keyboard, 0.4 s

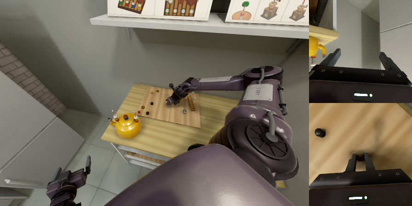R 118 622 558, -26 90 36, 82 1 58, 22. L -381 562 110, -43 47 77, -89 -9 -44, 110. Base. Head -35 48. Camera 647, 0 74 67, 100 0 0

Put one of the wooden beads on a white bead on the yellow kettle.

R> a7 r36 s5 x22
